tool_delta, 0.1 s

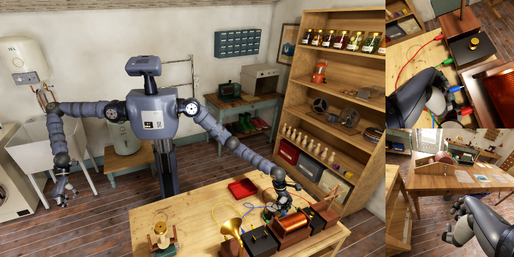R -645 797 670, 35 93 -9, -24 0 -97, 14, tips 17 26 106, 18 67 108, 6 44 74, -10 40 66, -21 39 60. L 431 909 658, -30 82 -49, -79 -50 -35, 4, tips 18 -33 106, 18 -61 107, 6 -43 74, -10 -40 66, -21 -39 60. Base. Camera 1798, -2 50 86, 100 4 0

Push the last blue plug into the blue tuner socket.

R500501500500500500501t500500500i500501499m500500500r500500501l500500500 L499500500500500500502t500503500i500503501m500500501r500500500l500500501 B500500500
